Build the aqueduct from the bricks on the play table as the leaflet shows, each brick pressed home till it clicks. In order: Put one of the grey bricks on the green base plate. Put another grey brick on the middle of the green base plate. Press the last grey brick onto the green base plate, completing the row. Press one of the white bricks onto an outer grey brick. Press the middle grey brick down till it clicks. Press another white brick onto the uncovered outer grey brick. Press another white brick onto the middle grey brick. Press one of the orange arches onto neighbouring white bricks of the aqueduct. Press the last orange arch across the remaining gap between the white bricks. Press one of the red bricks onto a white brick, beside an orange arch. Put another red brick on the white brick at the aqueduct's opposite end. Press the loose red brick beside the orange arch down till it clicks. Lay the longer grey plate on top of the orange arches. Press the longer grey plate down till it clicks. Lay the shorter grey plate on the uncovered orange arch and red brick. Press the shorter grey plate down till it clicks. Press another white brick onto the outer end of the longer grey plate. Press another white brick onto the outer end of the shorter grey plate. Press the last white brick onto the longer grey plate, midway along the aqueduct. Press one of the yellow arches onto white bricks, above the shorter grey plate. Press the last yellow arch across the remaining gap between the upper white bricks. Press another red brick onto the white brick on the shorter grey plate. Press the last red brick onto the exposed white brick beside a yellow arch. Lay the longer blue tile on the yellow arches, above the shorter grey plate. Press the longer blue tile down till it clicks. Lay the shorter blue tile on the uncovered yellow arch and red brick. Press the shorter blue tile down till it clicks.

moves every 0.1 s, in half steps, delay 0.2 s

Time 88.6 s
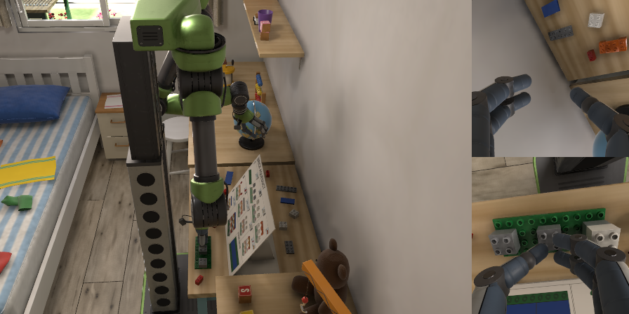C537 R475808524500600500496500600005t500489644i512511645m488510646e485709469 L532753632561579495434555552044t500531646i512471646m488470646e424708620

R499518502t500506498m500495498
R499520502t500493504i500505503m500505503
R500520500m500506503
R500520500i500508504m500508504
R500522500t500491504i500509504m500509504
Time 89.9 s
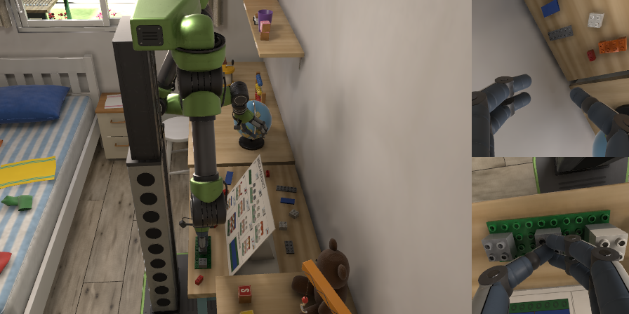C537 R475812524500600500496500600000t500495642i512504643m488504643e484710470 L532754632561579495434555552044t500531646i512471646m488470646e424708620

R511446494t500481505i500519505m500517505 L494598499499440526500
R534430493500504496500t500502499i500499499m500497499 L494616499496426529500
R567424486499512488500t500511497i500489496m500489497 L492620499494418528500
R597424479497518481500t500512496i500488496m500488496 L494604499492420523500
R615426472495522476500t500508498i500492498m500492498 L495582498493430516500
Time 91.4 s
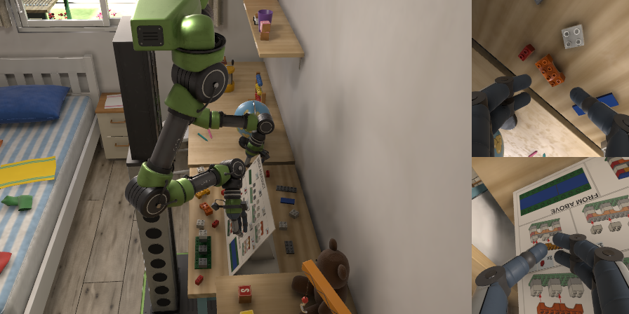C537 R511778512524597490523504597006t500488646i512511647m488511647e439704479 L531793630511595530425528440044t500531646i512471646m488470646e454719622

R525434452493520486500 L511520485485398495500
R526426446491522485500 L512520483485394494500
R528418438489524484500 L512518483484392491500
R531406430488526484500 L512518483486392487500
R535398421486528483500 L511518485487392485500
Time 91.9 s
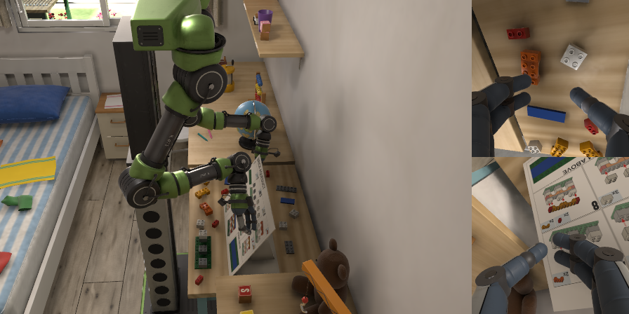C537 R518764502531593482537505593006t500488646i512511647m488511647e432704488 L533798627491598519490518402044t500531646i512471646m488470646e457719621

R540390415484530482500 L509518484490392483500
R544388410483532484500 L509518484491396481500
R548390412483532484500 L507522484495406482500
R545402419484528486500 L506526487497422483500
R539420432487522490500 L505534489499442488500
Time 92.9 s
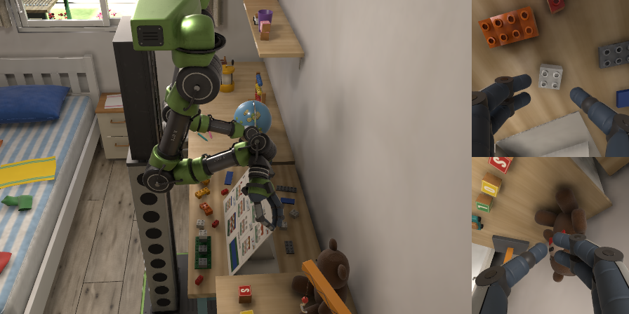C537 R533727472537581455568510573006t500488646i512511647m488511647e445714515 L537807621499600500588501453044t500531646i512471646m488470646e444716620

R528446458490510493500
R534434447488512493500
R543416434486514492500
R548400421483514490500
R550388413481512489500
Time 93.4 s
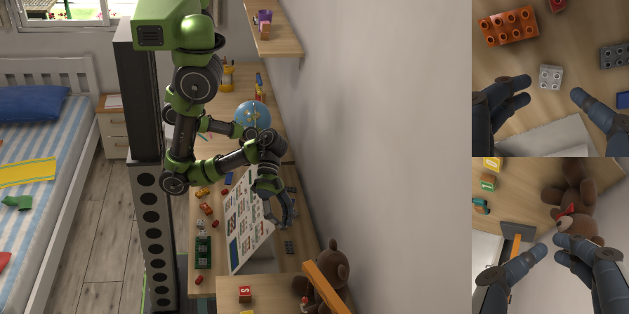C537 R540716463537576446574511566006t500488646i512511647m488511647e458718516 L537808621500600500589500454044t500531646i512471646m488470646e443716620

R547382409479510488500
R543378408477508488500
R540376409473504486500
R538376410471502487500
R538376410469500486500
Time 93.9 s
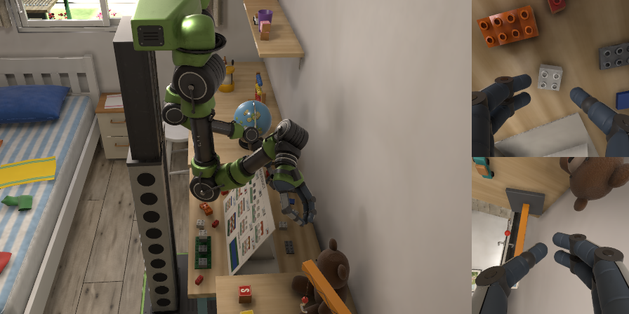C537 R550693445537566434580513559006t500488646i512511647m488511647e485720511 L537808621500600500589500454044t500531646i512471646m488470646e443716620

R535376411467498485500
R534380414468496484500
R530390423468494484500
R524408436470494484500
R517428451474496489500
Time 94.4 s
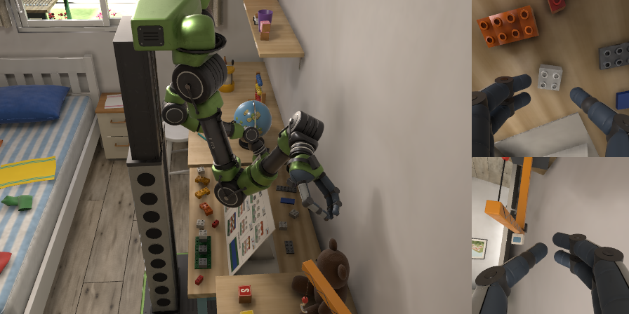C537 R558670428542549424581517556006t500488646i512511647m488511647e505715500 L537808621500600500589500454044t500531646i512471646m488470646e443716620

R510450467480498491500
R505472483
R501486494
hold
hold
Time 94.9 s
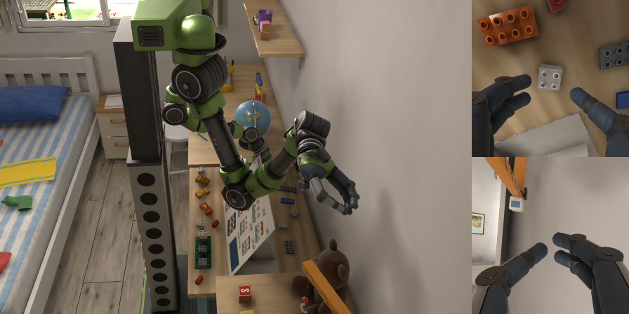C537 R562654416547531418581520555006t500488646i512511647m488511647e510712495 L537808621500600500589500454044t500531646i512471646m488470646e443716620

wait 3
R494500504
hold
hold
R497498503
hold
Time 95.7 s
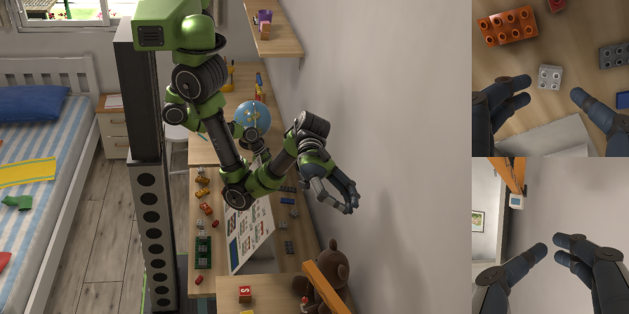C537 R563653415548530417581520554006t500488646i512511647m488511647e510713495 L537808621500600500589500454044t500531646i512471646m488470646e443716620

hold
L497518503500504500500
L497536503501508498500
L498548505
L498544504t500496500i500503500m500504500
L499532502500502500500t500488500i500511500m500511500
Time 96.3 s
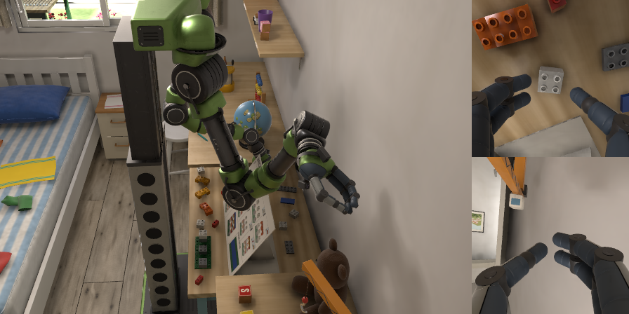C537 R562653416548530417581520554006t500488646i512511647m488511647e510713495 L537811621500600500588500453044t500531646i512471646m488470646e444717620

L497520501t500493498i500505499m500505499
L497510501t500498500i500501500m500502500
Lt500498500i500501500m500501500
Lt500487496i500509498m500510498
Lt500476491i500518495m500518495
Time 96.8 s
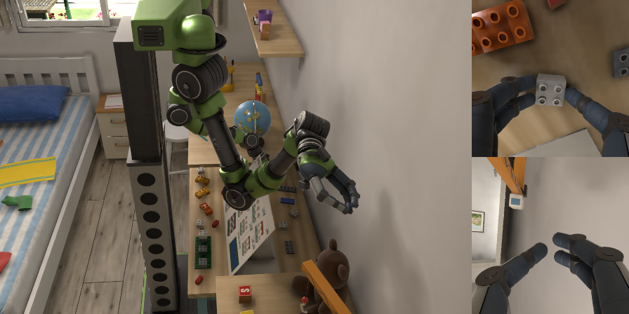C537 R563653416548530417581520554006t500488646i512511647m488511647e510713495 L537817621500600500587500451031t500524645i512476646m488476646e448717620

Lt500473487i500522492m500522492
Lt500475489i500521493
hold
L498500499t500477490
L498496499
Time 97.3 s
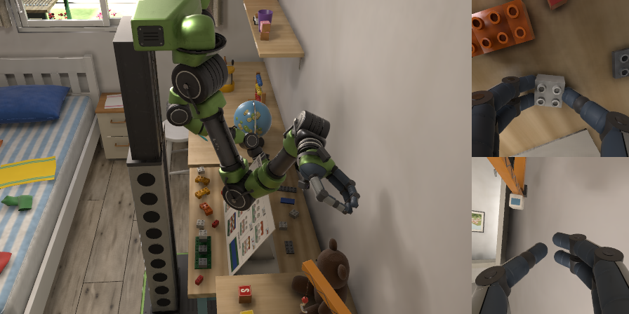C537 R562653416548530417581520554006t500488646i512511647m488511647e510713495 L537817621500600500587500451025t500520644i512478646m488478646e448717620

L498490499
L497472501500504500500
L493452501500510500500
L485436500500528500500t500478491i500520493m500520493
L470430498500558500500
L459432495500584500500
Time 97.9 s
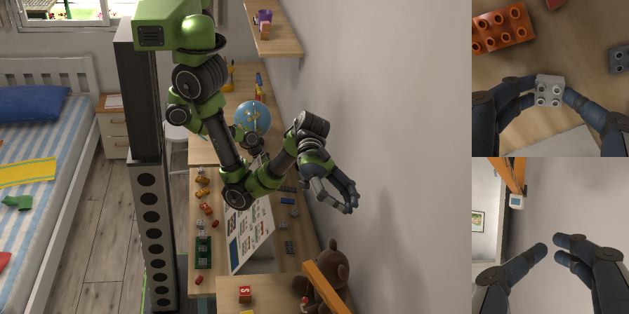C537 R563653416548530417581520554006t500488646i512511647m488511647e510713495 L537814621500600500586500449025t500520644i512478646m488478646e446717620

L451440492500598500500
L451448492500596500500
L453456492499588502500
L456462491499576502500
L457466490499566502500
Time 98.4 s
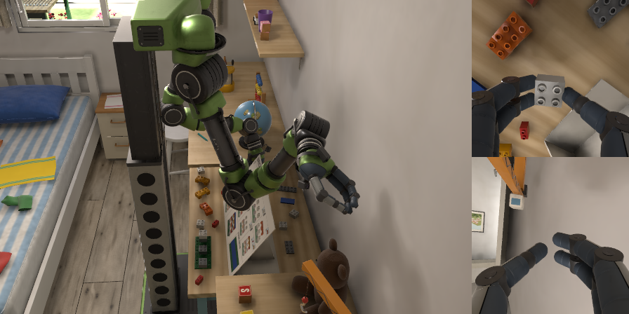C537 R562653416548530417581520554006t500488646i512511647m488511647e510713495 L530802620501600501555500416025t500520644i512478646m488478646e441715616

L457472490499558502500
L457474490499552502500
L454476486500548500500
L448476484500546500500
L445476480500546500500
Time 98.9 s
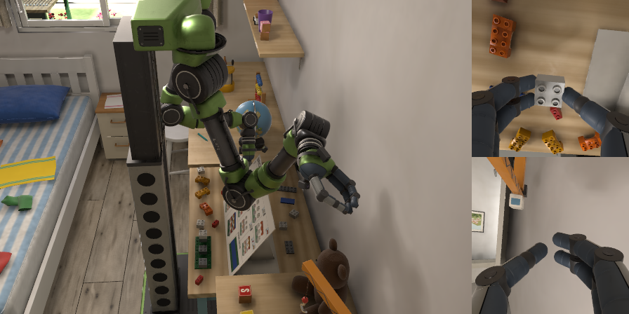C537 R562653416548530417581520554006t500488646i512511647m488511647e510713495 L521794618501600501506501400025t500520644i512478646m488478646e439715615

L439478475502544501500
L439482471502540501500
L440484467500534500500
L442488463500530500500
L442490457500528500500
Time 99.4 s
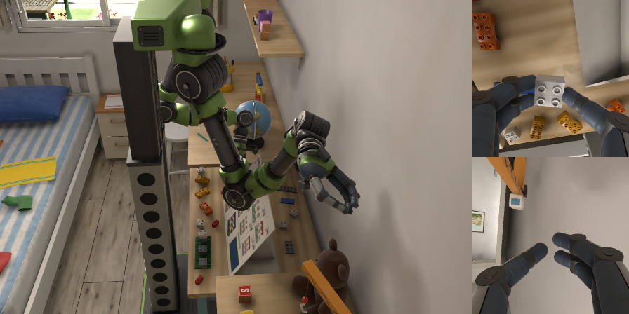C537 R563653416548530417581520554006t500488646i512511647m488511647e510713495 L509789613501600501471501404025t500520644i512478646m488478646e431712617

L443494442500530500500t500479492
L442498424500534500500
L443502407500538500500
L450506395498540499500
L457510385498540499500
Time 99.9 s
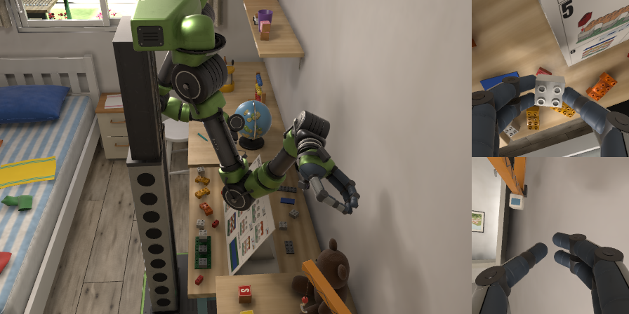C537 R562653416548530417581520554006t500488646i512511647m488511647e510713495 L499788605501600502453502412025t500520644i512478646m488478646e424708630

L463514370497542501500
L464518353499546502500
L467520341499548502500
L467524337500550500500
L465524336498548499500t500480492i500519493m500519493
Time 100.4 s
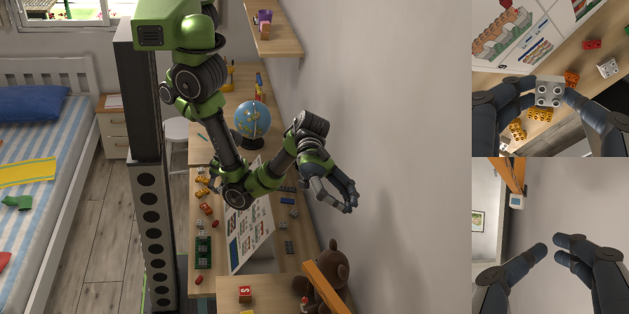C537 R562653416548530417581521554006t500488646i512511647m488511647e510713495 L489790579502600502428503431025t500521644i512478646m488478646e443712650

L465526338498548499500
L465526338497546501500
L466526339497546501500
L466528339497546501500
L467528343500546500500
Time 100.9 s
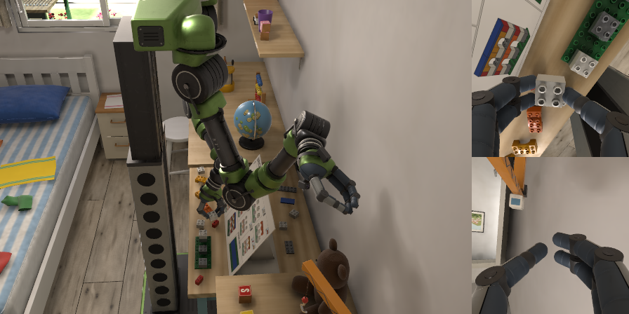C537 R563653416548530417581520554006t500488646i512511647m488511647e510713495 L483795550504600501410504457026t500521644i512478646m488478646e466720631

L471532358500542500500
L475536378500536500500
L482542413498526499500
L487542446498516499500
L493532475
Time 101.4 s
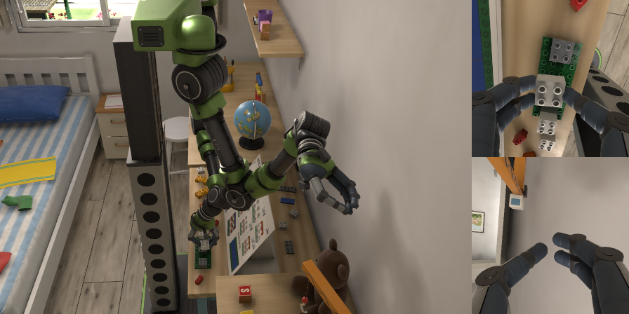C537 R562653415548530417581520554006t500488646i512511647m488511647e510713495 L477802515504600500401504490026t500521644i512478646m488478646e475716596

hold
L498506499
hold
hold
hold
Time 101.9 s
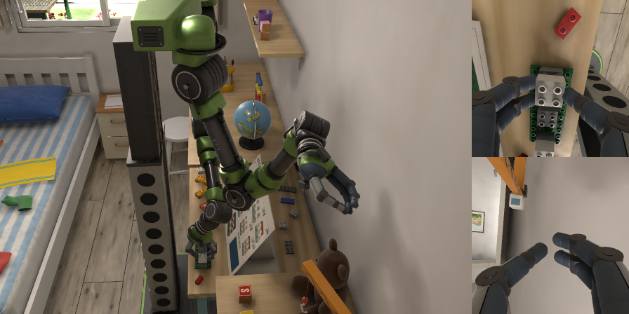C537 R562653416548530417581520554006t500488646i512511647m488511647e510713495 L475808508504600500400504497026t500521644i512478646m488478646e477711584

hold
hold
hold
L497498503
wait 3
L499504502
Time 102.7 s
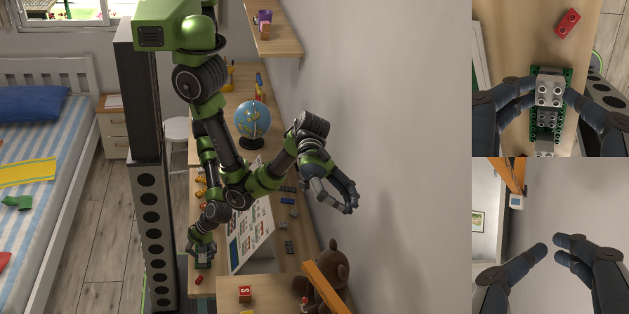C537 R562653416548530417581520554006t500488646i512511647m488511647e510713495 L475808508504600499400504497026t500521644i512478646m488478646e477711584

L501508503499500502500
L502508501
L500506500
L497506501
L497508501
L498512504
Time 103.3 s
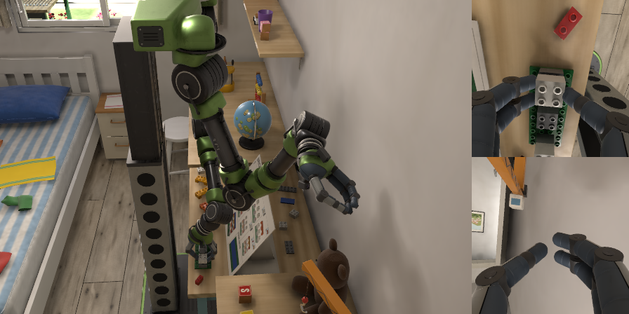C537 R562653415548530417581520554006t500488646i512511647m488511647e510713495 L476809508503600499400503497026t500521644i512478646m488478646e477711583

L498514504
L498516504
L498518505
hold
Li500520493m500520493
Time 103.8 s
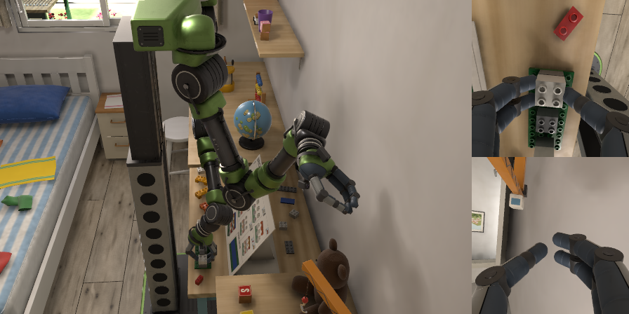C537 R562653416548530417581520554006t500488646i512511647m488511647e510713495 L476811508503600499400503497025t500521644i512478646m488478646e477710582

hold
Lt500478492i500520492m500520492
hold
Lt500476490i500519494m500519494
L498508504t500487496i500510498m500510498
L498502504t500501500i500500501m500500501
L499500502t500502500i500499500m500499500
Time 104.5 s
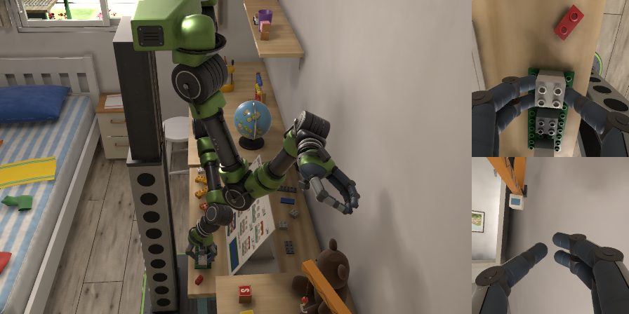C537 R562653416548530417581520554006t500488646i512511647m488511647e510713495 L476811508503600499400503497025t500521644i512478645m488478646e477710581

Lt500503500i500498500m500498500
Lt500503500i500497499m500497499
Lt500506500i500494500m500495500
Lt500506501m500495501
Lm500496501
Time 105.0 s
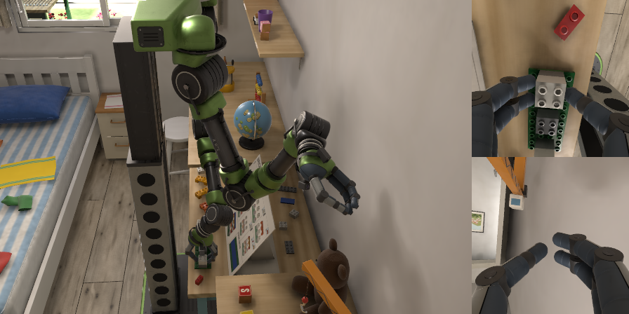C537 R563653415548530417581520554006t500488646i512511647m488511647e510713495 L476812508503600499400503497033t500525644i512475646m488475646e477710581

L497496501i500498501
L497486501
L499474502t500501500m500499500
L502454505500496500500
L510436513502492501500
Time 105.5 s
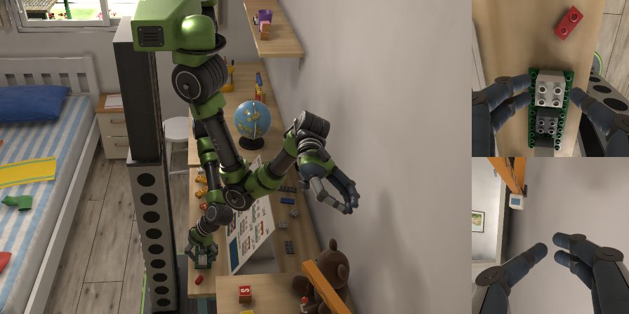C537 R562653415548530417581520554006t500488646i512511647m488511647e510713495 L476811508503600499400503497043t500530645i512470647m488471647e477710582

L532416527502478501500
L555402544503462499500
L576390560503448499500
L588384567502440501500
L595382568504438502500
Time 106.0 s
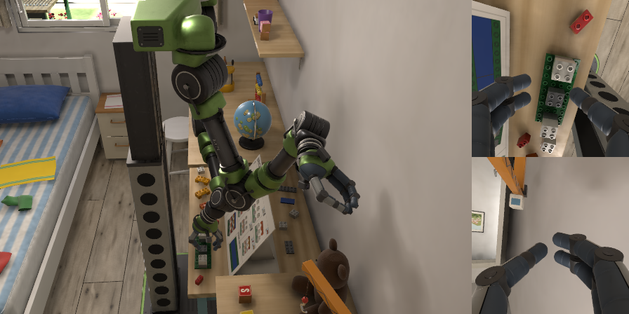C537 R562653415548530417581520554006t500488646i512511647m488511647e510713495 L480798511503600500401503487044t500531645i512470647m488470647e477715593

L595382566504438502500
L596380560504440502500
L598382556504442502500
L596388551504446502500
L593398546504450502500
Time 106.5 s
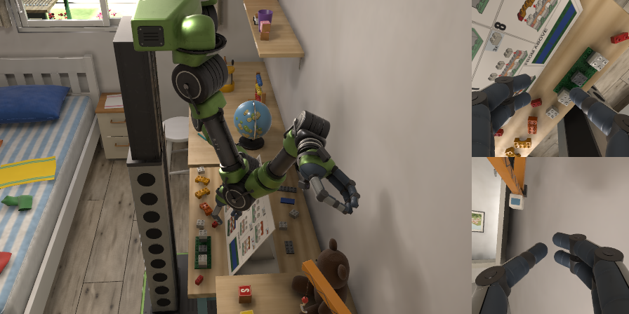C537 R562653416548530417581520554006t500488646i512511647m488511647e510713495 L501772525501600503417502444044t500531645i512470647m488470647e476719610

L587414541504456502500
L580430536502462501500
L571446532502468501500
L564460528502470501500
L560470529501474503500
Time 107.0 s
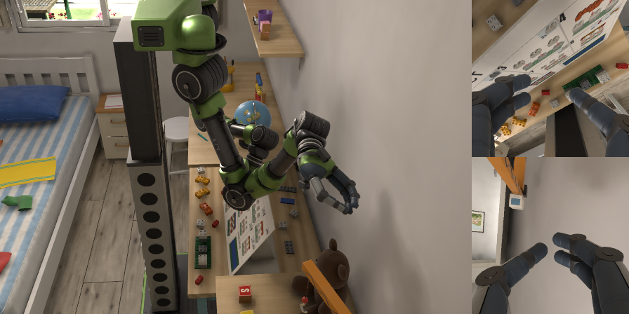C537 R563653415548530417581520554006t500488646i512511647m488511647e510713495 L519753534498600504440502420044t500531645i512470647m488470647e479719611

L560478529502474501500
L561484529500474500500
L565494531500472500500
L563504530499472502500
L559514530501474503500
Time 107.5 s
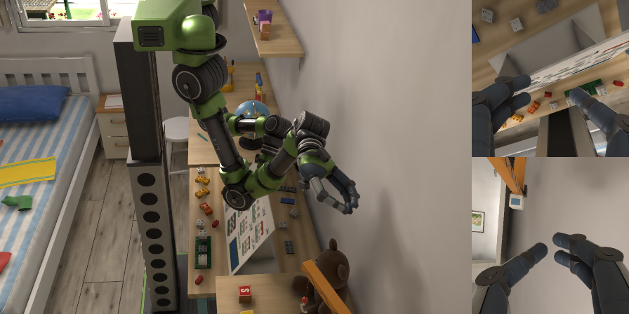C537 R562653415548530417581520554006t500488646i512511647m488511647e510713495 L531748538496600504454502411044t500531645i512470647m488470647e483718610

L553526528501476503500
L547536527502478501500
L542550528500478500500
L540564529500480500500
L538588532499478502500
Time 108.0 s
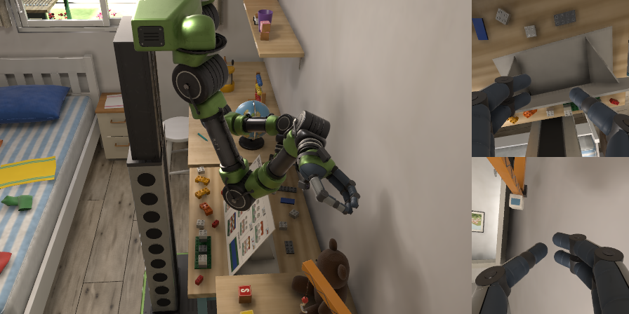C537 R563653415548530417581520554006t500488646i512511647m488511647e510713495 L544752545493600503473501404044t500531645i512470647m488470647e486718610

L537610534499478502500
L535632535499478502500
L532646536499478502500
L530654537499478502500
L525654537499478502500
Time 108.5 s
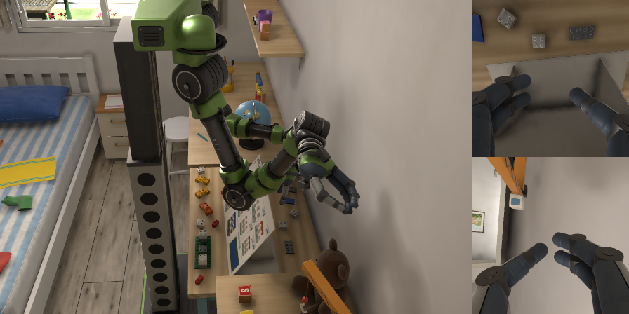C537 R562653416548530417581520554006t500488646i512511647m488511647e510713495 L552773551490600502488501401044t500531645i512470647m488470647e486718613

L520642533499480502500
L515622526499484502500
L510592517
L504562511499494497500
L499534506
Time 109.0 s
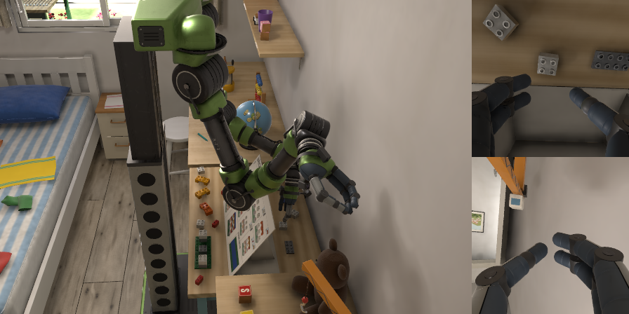C537 R562653416548530417581520554006t500488646i512511647m488511647e510713495 L557802557488599500502500400044t500531645i512470647m488470647e491717612

hold
L499504502500500500500
hold
hold
hold
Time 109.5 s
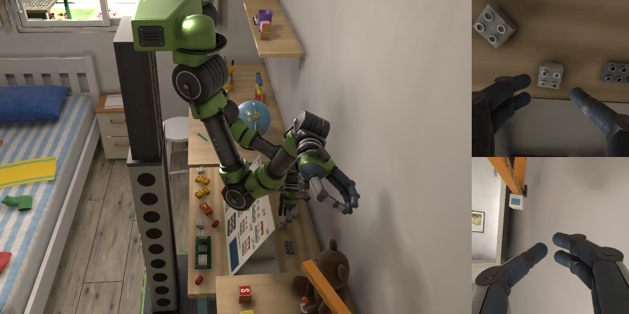C537 R562653415548530417581520554006t500488646i512511647m488511647e510713495 L558808558488599500504500400044t500531645i512470647m488470647e493716611

L497516503500508500500
L496534505498514499500
L496546505498514499500
L498544504t500496500i500504500m500504500
L498532504t500489500i500512500m500511500
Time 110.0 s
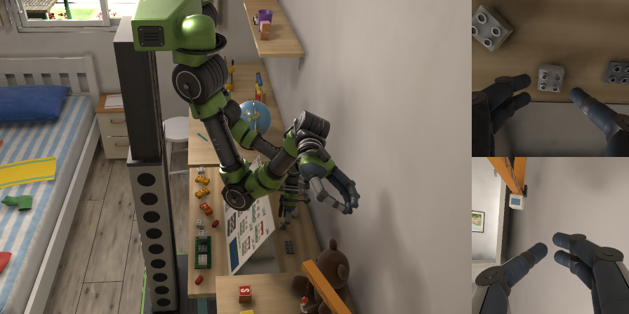C537 R562653416548530417581520554006t500488646i512511647m488511647e510713495 L557812558488599500499500400044t500531645i512470647m488470647e495715610

L499520502t500493499i500506499m500506499
Lt500498500i500502500m500502500
Lt500498499i500503499m500503499
Lt500487496i500511497m500511497
Lt500477491i500519494m500519494
